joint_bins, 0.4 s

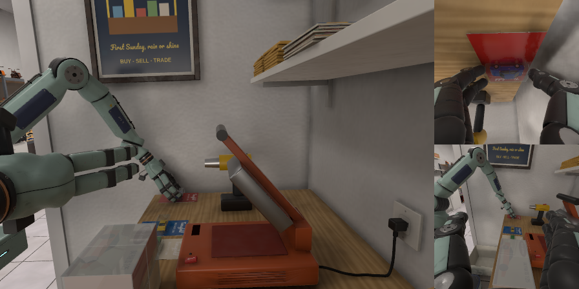R joints 10 26 1 105 32 101 -72, 538 -73 330, -7 100 -7, 100 7 -1, 152, tips 0 -92 177, 15 90 178, -15 90 178. L joints 10 34 -45 106 -82 -38 -19, 589 604 32, 61 3 -79, -6 100 0, 85, tips 0 56 177, 15 -52 178, -15 -53 178. Torso joints 542. Camera 772 -489 427, 0 98 -17, 100 -1 -4

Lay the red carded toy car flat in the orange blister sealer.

128 128 128 128 128 128 128 255 128 128 128 128 128 128 128 128 128 97 113 115 135 100 142 157 117 128 127 128 128 131 127 128 130 127 128
